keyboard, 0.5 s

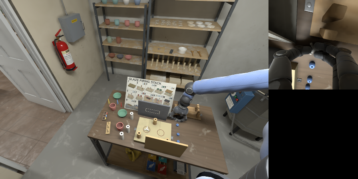R 361 902 577, -4 100 0, 99 4 -13, 5, tips 0 -16 159, 15 11 160, -15 12 160. Base. Camera 905, 0 68 73, 100 0 0

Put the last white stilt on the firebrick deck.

> x5 thumb 0 4 -3 index 0 -4 -2 middle 0 -3 -2
